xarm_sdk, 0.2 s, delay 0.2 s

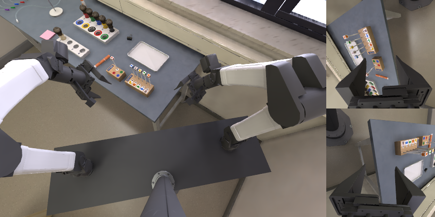R 314 -146 126, 26 50 -83, 75 44 50, 75. L 355 189 208, 27 -36 -89, -50 74 -45, 75. Camera 11 -10 741, 38 -6 -92, -17 -99 0
right.set_servo_cartesian([314.2, -145.6, 126.2, 149.0, -14.9, 129.4])
right.set_gripper_position(850)
left.set_servo_cartesian([354.8, 188.7, 208.4, -152.9, 1.1, -145.2])
left.set_gripper_position(850)

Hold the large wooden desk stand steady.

right.set_servo_cartesian([323.4, -129.3, 113.7, 148.3, -3.0, 141.7])
left.set_servo_cartesian([380.9, 164.9, 205.1, -156.7, 8.1, -160.5])
